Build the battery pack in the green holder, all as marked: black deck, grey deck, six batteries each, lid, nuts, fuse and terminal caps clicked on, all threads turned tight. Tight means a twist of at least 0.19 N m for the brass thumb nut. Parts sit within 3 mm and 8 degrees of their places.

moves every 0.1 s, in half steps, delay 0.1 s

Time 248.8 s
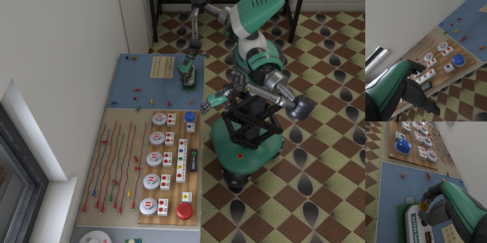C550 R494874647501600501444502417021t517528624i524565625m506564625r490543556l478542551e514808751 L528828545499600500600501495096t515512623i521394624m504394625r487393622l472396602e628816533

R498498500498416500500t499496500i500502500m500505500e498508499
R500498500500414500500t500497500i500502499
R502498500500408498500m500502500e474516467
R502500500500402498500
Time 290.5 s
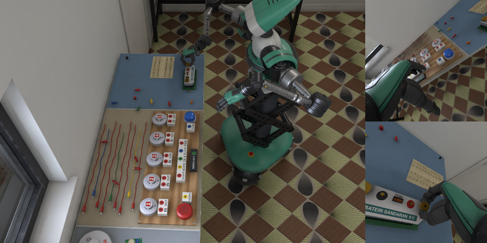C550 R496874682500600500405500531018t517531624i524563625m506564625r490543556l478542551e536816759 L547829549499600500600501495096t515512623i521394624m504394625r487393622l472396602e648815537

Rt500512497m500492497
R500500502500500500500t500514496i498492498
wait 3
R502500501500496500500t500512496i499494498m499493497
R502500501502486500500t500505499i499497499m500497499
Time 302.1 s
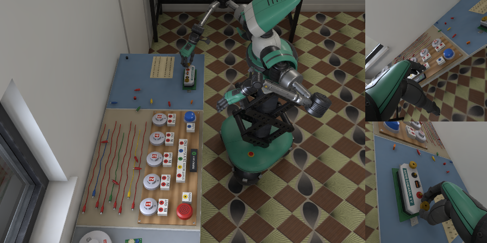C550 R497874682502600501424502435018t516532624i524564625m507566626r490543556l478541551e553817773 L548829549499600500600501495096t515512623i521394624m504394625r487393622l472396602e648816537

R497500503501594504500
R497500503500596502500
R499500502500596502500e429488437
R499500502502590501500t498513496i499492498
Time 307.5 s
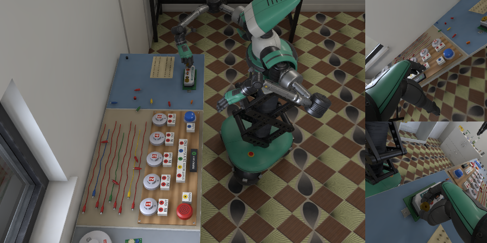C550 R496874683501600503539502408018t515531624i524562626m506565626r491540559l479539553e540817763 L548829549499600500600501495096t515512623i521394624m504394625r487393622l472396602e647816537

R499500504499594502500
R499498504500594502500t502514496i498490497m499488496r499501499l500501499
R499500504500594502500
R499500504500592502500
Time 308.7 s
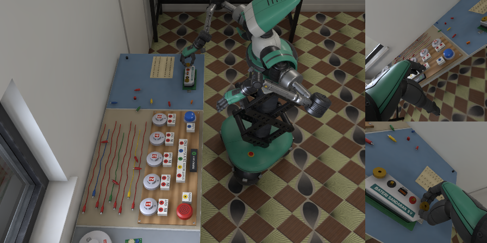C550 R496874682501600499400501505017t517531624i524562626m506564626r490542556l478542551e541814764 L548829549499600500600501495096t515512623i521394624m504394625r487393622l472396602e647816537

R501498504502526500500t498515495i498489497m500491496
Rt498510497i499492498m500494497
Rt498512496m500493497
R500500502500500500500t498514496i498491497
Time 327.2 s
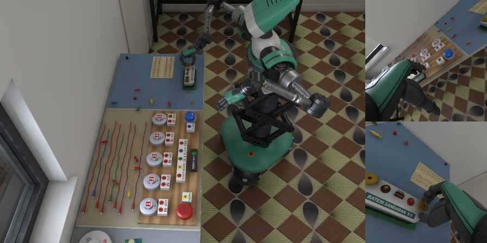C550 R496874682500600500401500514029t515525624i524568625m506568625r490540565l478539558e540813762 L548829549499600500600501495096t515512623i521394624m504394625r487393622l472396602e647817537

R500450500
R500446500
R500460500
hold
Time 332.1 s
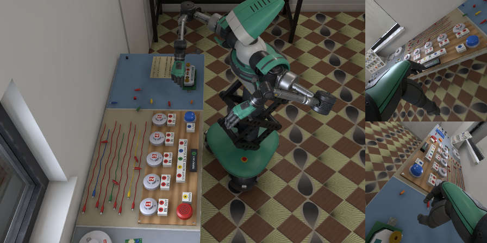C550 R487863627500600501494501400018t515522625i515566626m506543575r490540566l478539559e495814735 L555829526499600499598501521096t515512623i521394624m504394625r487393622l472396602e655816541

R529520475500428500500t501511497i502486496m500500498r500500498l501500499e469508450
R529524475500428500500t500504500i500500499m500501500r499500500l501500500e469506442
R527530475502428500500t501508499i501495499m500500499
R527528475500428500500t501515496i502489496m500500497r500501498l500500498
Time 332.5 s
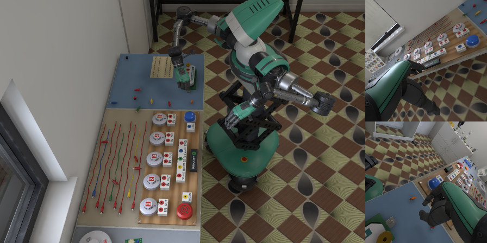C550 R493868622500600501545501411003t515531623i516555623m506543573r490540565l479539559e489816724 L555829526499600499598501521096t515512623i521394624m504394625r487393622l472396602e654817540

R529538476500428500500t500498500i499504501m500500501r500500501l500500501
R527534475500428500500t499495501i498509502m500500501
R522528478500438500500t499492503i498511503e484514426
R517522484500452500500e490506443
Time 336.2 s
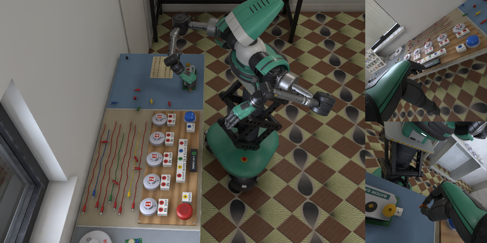C550 R499869631500600501597501475000t515540624i516555625m506544564r490541557l478541552e485819715 L555829526499600499598501521096t515512623i521394624m504394625r487393622l472396602e654817540

R485484627502478500500r500501499e545498592
R487494618502480500500e544506578
R489492599502482500500e539502560
R494498567504488499500e528500540
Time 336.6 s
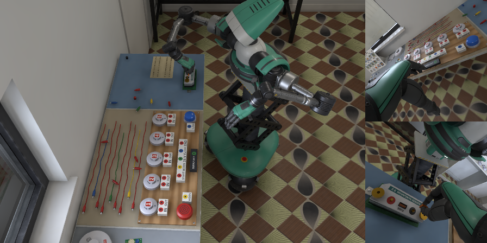C550 R496865656499600500599501490000t515540624i516555625m506545563r490542556l478542551e494818734 L555828526499600499598501521096t515512623i521394624m504394625r487393622l472396602e654817540

R497498530
R499500506
R500502500
hold
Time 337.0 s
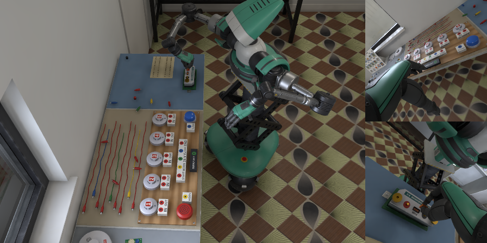C550 R495865665500600502600501495000t515540624i516555625m506545563r490542556l478542551e498818739 L555829526499600499598501521096t515512623i521394624m504394625r487393622l472396602e654817540

hold
hold
R502504501502502500500
R502508501
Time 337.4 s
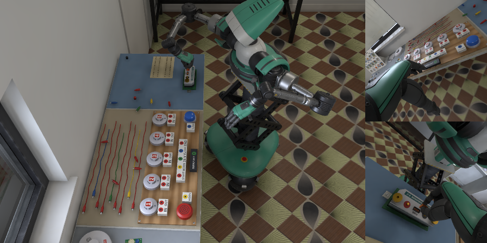C550 R495865665500600502600500495000t515540624i516555625m506545563r490542556l478542551e498818739 L555829526499600499598501521096t515512623i521394624m504394625r487393622l472396602e654817540

R500512502504504499500
R500512502503504497500
R500512502503504497500
R502510501504504499500
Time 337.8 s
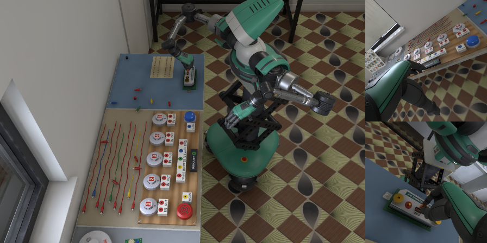C550 R495867665501600504600499492000t515540624i516555625m506545563r490542556l478542551e498819738 L555829526499600499598501521096t515512623i521394624m504394625r487393622l472396602e654817540

R502510501504504499500
R502512500504504499500
R500512500504502499500
R500512502502502500500
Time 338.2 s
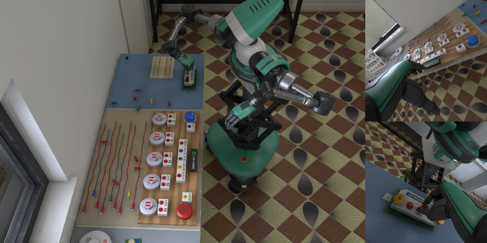C550 R496870666502600507599499489000t515540624i516555625m506545563r490542556l478542551e497820738 L555829526499600499598501521096t515512623i521394624m504394625r487393622l472396602e654817540

R500510502
R500510502
R500508500
R500506500
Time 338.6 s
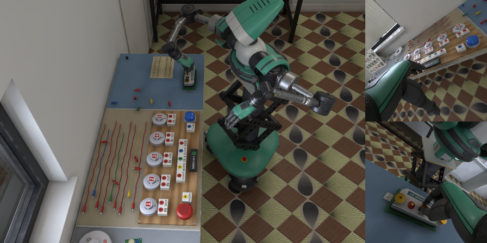C550 R496872666502600508599499489000t515540624i516555625m506545563r490542556l478542551e497820738 L555829526499600499598501521096t515512623i521394624m504394625r487393622l472396602e654817540

R500500500
hold
R500500500
hold
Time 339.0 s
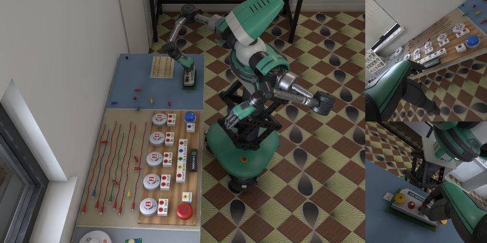C550 R496872666502600508599499489000t515540624i516555625m506545563r490542556l478542551e497820738 L555829526499600499598501521096t515512623i521394624m504394625r487393622l472396602e654817540

hold
hold
Rt502509497i502491497
Rt499500500i500499500
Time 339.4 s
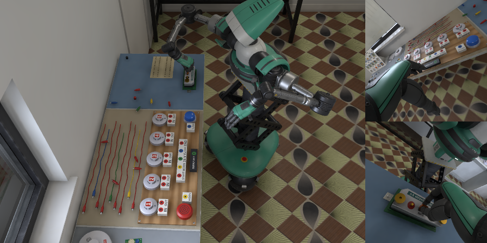C550 R496872666502600508599499489000t515540624i516555625m506545563r490542556l478542551e497820738 L555829526499600499598501521096t515512623i521394624m504394625r487393622l472396602e654817540

Rt500499500i500501500
Rt500499500i499502500
Rt500498500
Rt500498500i499503500
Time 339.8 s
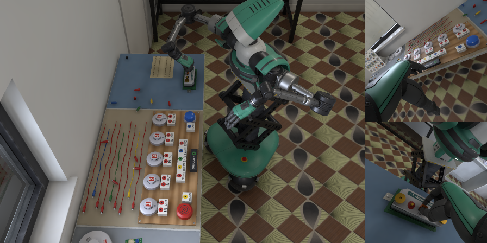C550 R496872666502600508599499489000t515538624i516557626m506545563r490542556l478542551e497820738 L555829526499600499598501521096t515512623i521394624m504394625r487393622l472396602e654817540

Rt500494500i499505500m500498503r500500503l500499503
Ri500504500m500499503r500499504
Rm500499508r500497505l501498506
Rr500499506l500499504
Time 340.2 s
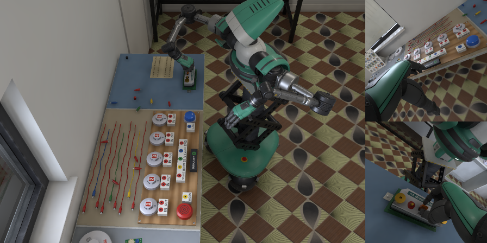C550 R496872666502600508599499489005t515533624i516561626m507544566r490541559l478541553e497820738 L555829526499600499598501521096t515512623i521394624m504394625r487393622l472396602e654817540

R500496498l500500503
R500488498m500500502r500501503l500500502
R500476500m500500502r500500502
R500464500m500500502
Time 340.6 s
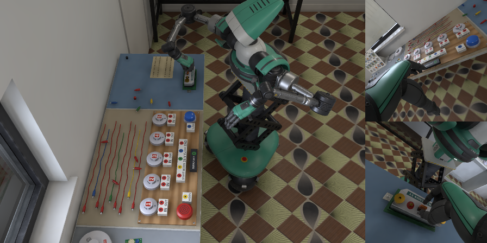C550 R496870666502600508599499489006t515532624i516562626m507543572r490541564l478540558e497820738 L555829526499600499598501521096t515512623i521394624m504394625r487393622l472396602e654817540

R500466500m500500502l501500501
R500480500
hold
R500500500l500499501
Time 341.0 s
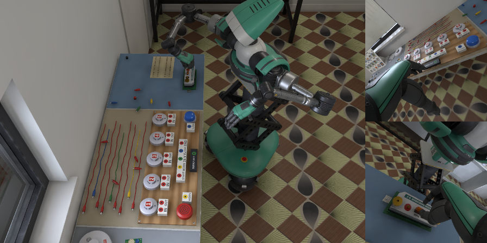C550 R496865666502600508599499489006t515532624i516562626m507543574r490540566l479540559e497819738 L555829526499600499598501521096t515512623i521394624m504394625r487393622l472396602e654817540

hold
R486500493500510500500t500495500i499505500
R458500481500526500500
R428500466500546500500
R404500453499562502500
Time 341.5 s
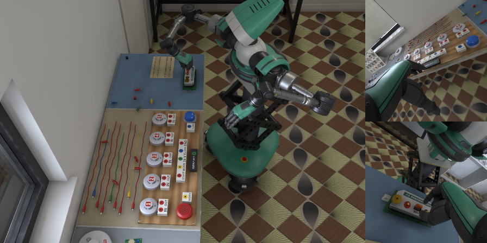C550 R492865664503600508598499481011t515529624i515565626m507543574r490540566l479539560e497819737 L555829526499600499598501521096t515512623i521394624m504394625r487393622l472396602e654817540

R393498448497570503500e484494475
R388498447497574505500e483492473
R388498447499574504500e483494471
R388500447499574504500e482498469
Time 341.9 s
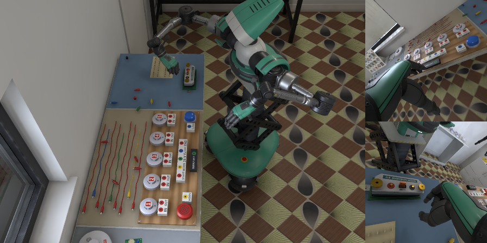C550 R471865653505600505578500437013t514527624i515567626m507543574r490540566l479539560e493819732 L555828526499600499598501521096t515512623i521394624m504394625r487393622l472396602e654816540

R388498445499574504500e481496463
R388496445498574507500e480494462
R388500445498574507500e481494457
R388508445499574506500e480496449
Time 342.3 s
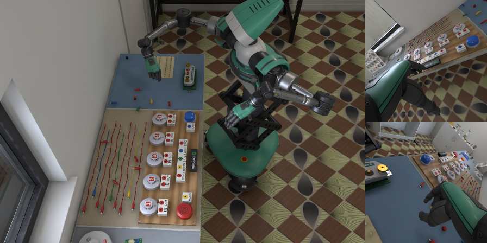C550 R448865641505600503536501407013t514527624i515567626m507543574r490540566l479539560e489818723 L555828526499600499598501521096t515512623i521394624m504394625r487393622l472396602e654817540

R392524446499570506500e481498445
R397548449499566506500e482508441
R412558458499558504500
R430556467501548504500
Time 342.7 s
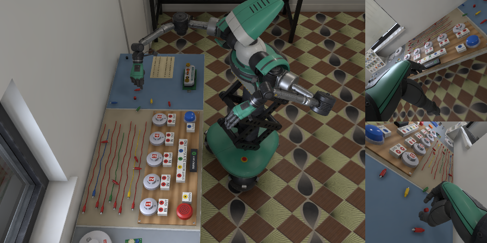C550 R425870630503600501486502401013t514527624i515567626m507543574r490540566l479539560e484818711 L555829526499600499598501521096t515512623i521394624m504394625r487393622l472396602e654817540

R454538478501532504500
R479518489
hold
hold
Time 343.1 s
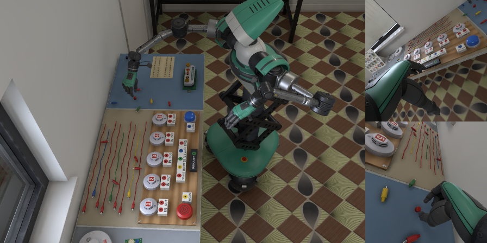C550 R415879625502600501463502407013t514527624i515567626m507543574r490540566l479539560e483821703 L555829526499600499598501521096t515512623i521394624m504394625r487393622l472396602e654817540

hold
R500518500
R502536501
R502544501500500502500
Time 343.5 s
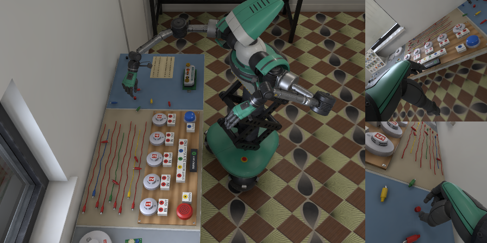C550 R415880625501600501463502407013t514527624i515567626m507543574r490540566l479539560e483821703 L555829526499600499598501521096t515512623i521394624m504394625r487393622l472396602e654817540

R500534502
R500520500
hold
hold
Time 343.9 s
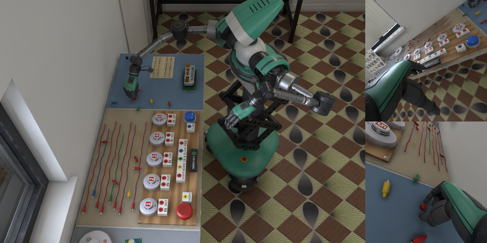C550 R415887625501600501463502407013t514527624i515567626m507543574r490540566l479539560e483825703 L555829526499600499598501521096t515512623i521394624m504394625r487393622l472396602e654817540

hold
Rt501505500i501494500
hold
Rt500505500i500493500
Rt500504500i500494500
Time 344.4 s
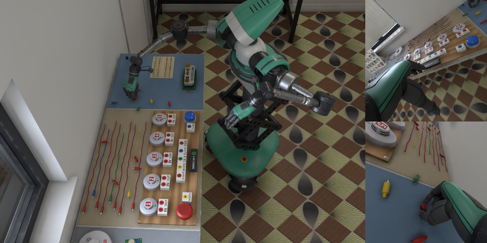C550 R415887625501600501463502407008t515530624i516563626m507543574r490540566l479539560e483825703 L555829526499600499598501521096t515512623i521394624m504394625r487393622l472396602e654817540

Rt500504500i500495500
Rt501503499i501495498
Rt501509497i502489496m500500498r500500498l500501498
Rt502516494i503484493m500500497r500500497l501500497
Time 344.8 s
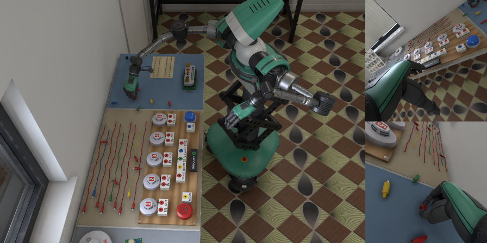C550 R415887625501600501463502407004t515532625i516559626m507543574r490540566l479539560e483825703 L555829526499600499598501521096t515512623i521394624m504394625r487393622l472396602e654817540

Rt502517494i503484494m500500497
R500498500t501517494i503484494m500500497r500500497l501501497
R500490500m500500497r500500497l501500497
R500480500i502483494m500500497
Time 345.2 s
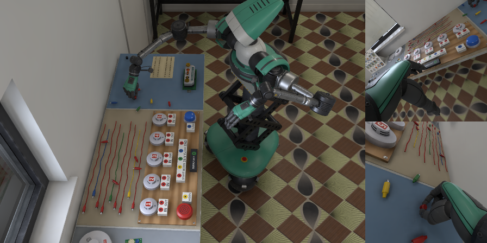C550 R415887625501600501463502407002t515533624i517558625m507544571r491540562l479539556e483825703 L555829526499600499598501521096t515512623i521394624m504394625r487393622l472396602e654817540

R507464504500496500500t502516495m500500497r499500497l500500498e500478510
R517448510500490500500
R536434522500476498500i503483493m500500497r500501497l500501498
R560426535500460498500
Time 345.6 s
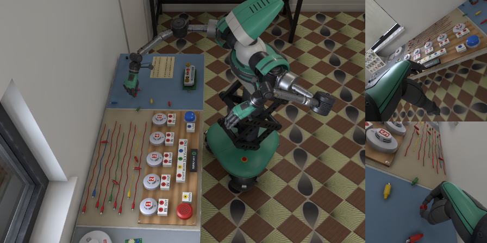C550 R416880626500600501466502406002t515533624i516558626m507544567r490540559l479540554e483821705 L555829526499600499598501521096t515512623i521394624m504394625r487393622l472396602e654817540

R579428545500446498500m500500497r500501498l500501498
R591444554500438498500e519486563
R599464558500432498500e523492562
R603484559500430498500t503517495m500501499r499502499l500501499e524500558
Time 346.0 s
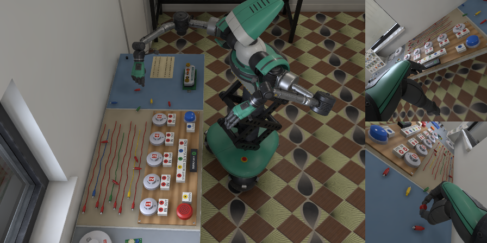C550 R431866635501600501500501400003t515533624i517557625m507544564r490541557l479541551e486817718 L555829526499600499598501521096t515512623i521394624m504394625r487393622l472396602e654817540

R605496561500428498500e525506554
R605500561501428498500e523506546
R605500561501428498500e525506543
R605500561501428498500e523504538
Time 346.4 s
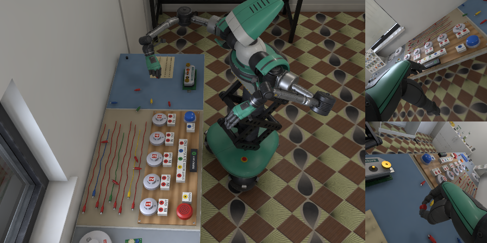C550 R453864648500600501549501413003t515533624i517557625m507545563r490543556l478542551e492818730 L555829526499600499598501521096t515512623i521394624m504394625r487393622l472396602e654817540

R604500563501428498500e525502537
R604502563501428498500
R605502561501430498500
R605500561501430498500
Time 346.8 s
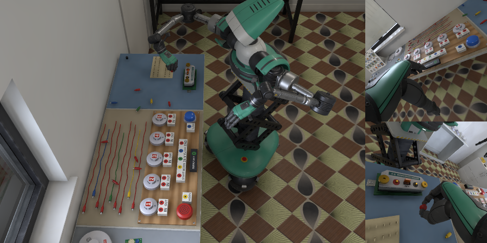C550 R474864661499600501585502448003t515533624i517557625m507545563r490543556l478542551e497818738 L555829526499600499598501521096t515512623i521394624m504394625r487393622l472396602e654816540

R591506554501436498500t503517494i501484494
R570514543501450498500
R543516527501468498500
R519510512
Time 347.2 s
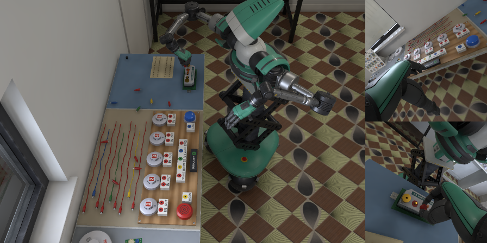C550 R493865672499600501599501489003t516533624i516558626m507545563r490543556l478542551e503820745 L555829526499600499598501521096t515512623i521394624m504394625r487393622l472396602e654816540

R505502503
R502500500501500498500t501511497i502488496m500501499
Rt500507498i501493497
R500502500l500500501
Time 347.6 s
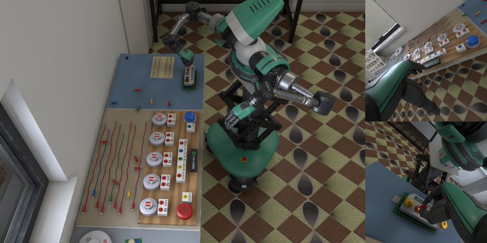C550 R495867673500600502600500495003t517534624i516558626m507545563r490543556l478542551e503820745 L555829526499600499598501521096t515512623i521394624m504394625r487393622l472396602e654816540

R498506500m500499501
R500510502t500507498i501492498
R500512502502500500500
R500512502
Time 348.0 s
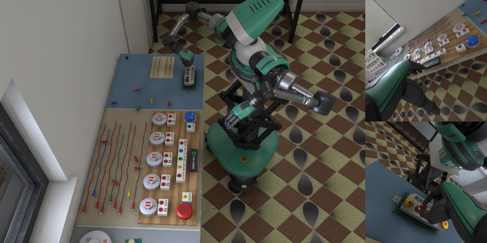C550 R495868673500600502600500495004t517533624i516559625m507545563r490543556l478542551e503820745 L555829526499600499598501521096t515512623i521394624m504394625r487393622l472396602e654816540

R500512500
R500512500
R500510500
R500510500
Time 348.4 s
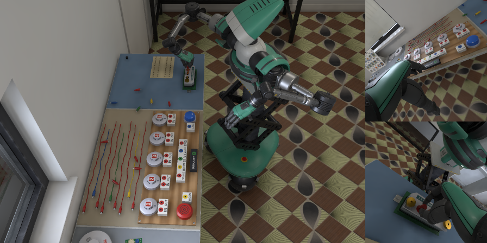C550 R495870674500600503600500495004t517533624i516559626m507544563r489543556l478542551e503821745 L555829526499600499598501521096t515512623i521394624m504394625r487393622l472396602e654816540

R500512502
R500512502
R500508500
hold
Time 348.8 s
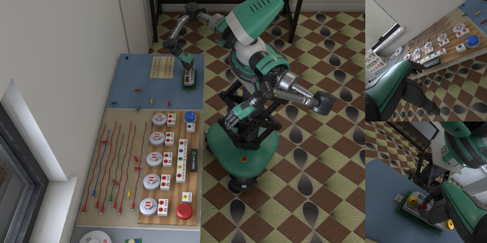C550 R496873674500600503600500495004t517533624i516559626m507544563r489543556l478542551e503821745 L555829526499600499598501521096t515512623i521394624m504394625r487393622l472396602e654816540

hold
Rt499506498
Rt500503499i501496499
Rt501500500i500501500
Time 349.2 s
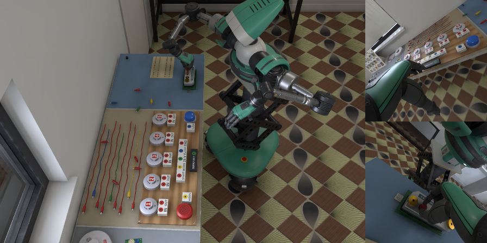C550 R495873674500600503600500495004t516533624i516559626m507544563r489543556l478542551e503821745 L555829526499600499598501521096t515512623i521394624m504394625r487393622l472396602e654816540

Rt501499500
Rt500498500i499502500
Rt500498500i500502500
Rt500496500i500504500
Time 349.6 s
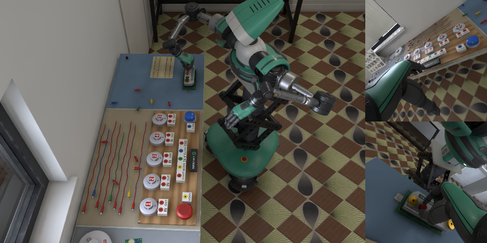C550 R495873674500600503600500495006t517531624i516561626m507544563r489543556l478542551e503821745 L555829526499600499598501521096t515512623i521394624m504394625r487393622l472396602e654816540

Rt499497500i499505500m500500502r500498503l501498503
Rt499498500m500499507r500498506l500499503
Ri500502499m499500505r500500505l501498505
Rt499500500m499500503r500500503
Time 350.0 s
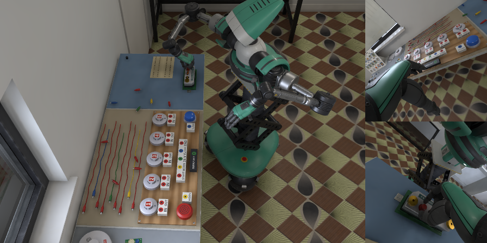C550 R495873674500600503600500495012t516528624i515566626m507544566r490541559l478540553e503821745 L555829526499600499598501521096t515512623i521394624m504394625r487393622l472396602e654816540

R500494500m500500502r500500502l501500502
R500486500m500500502r500500502l500500502
R500478500m500500502r500500502l501499502
R500472500m500500502r500500502l501499503
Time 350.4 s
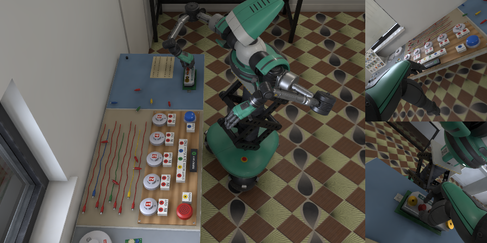C550 R495872674500600503600500495012t515528624i515566625m507544570r490541563l478540557e503821745 L555829526499600499598501521096t515512623i521394624m504394625r487393622l472396602e654816540

R500468500m500500502
R500468500m500500502r500499501
R502478500m500500502r500499501
Rm500500502
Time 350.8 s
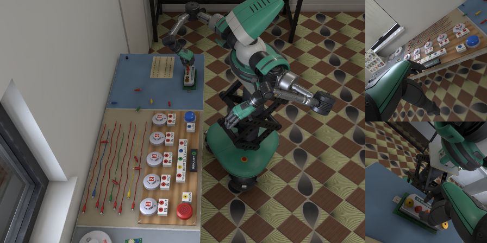C550 R495866674500600503600500495012t515528624i515566625m506544572r490541565l479539560e503820745 L555829526499600499598501521096t515512623i521394624m504394625r487393622l472396602e654816540

R500498500
hold
Rt500498500i500501500
R483500508500512500500
R460500520500530500500
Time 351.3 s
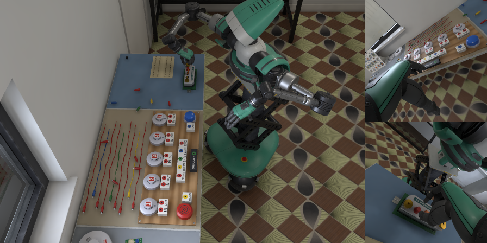C550 R495865674500600503600500495013t515527624i516567625m507544574r490540566l479539560e503820745 L555829526499600499598501521096t515512623i521394624m504394625r487393622l472396602e654816540

R434500532500550500500
R415498541500564500500
R406498545500570502500
R404498546500570502500
